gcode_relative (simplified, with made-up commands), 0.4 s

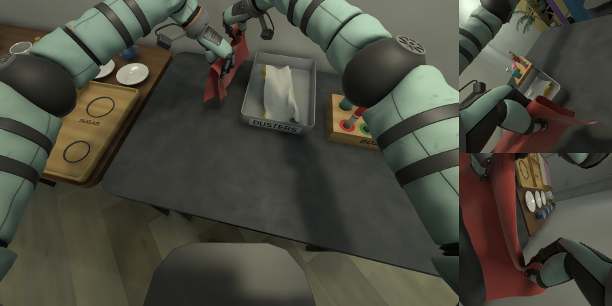R 769 -19 142, 50 -10 -86, 22 97 1, 0, tips 15 36 103, 19 46 105, 3 48 105. L 613 22 124, 11 -3 -99, 25 97 0, 0, tips 12 -30 106, 19 -41 105, 1 -41 107. Base. Head 0 49. Camera 185 0 465, 47 0 -88, 0 -100 0

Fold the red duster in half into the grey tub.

T1 G91 G1 X4.5 Y-3.5 Z-28.3 A-0.4 B0.6 C0.0 S0.0
T2 G91 G1 X0.1 Y-2.4 Z-9.1 A1.3 B4.2 C1.3 S0.0
